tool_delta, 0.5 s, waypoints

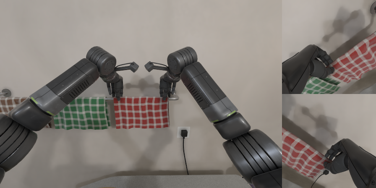R 107 157 564, -2 96 26, -5 -26 96, 12, tips 15 33 124, 22 60 127, 4 61 126, -13 56 122, -28 55 110. L -103 158 562, 1 96 26, -5 27 -96, 12, tips 16 -35 125, 21 -62 127, 3 -61 127, -13 -56 123, -27 -56 109. Base. Head 0 14. Camera 1533, 0 25 97, 100 0 0

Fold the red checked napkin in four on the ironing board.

R501497503501500500488t500508500i499497499m500499500r501499499l500494500 L500504502499500500488t499490500i500503499m500501498r501502499l500506500 B500500500
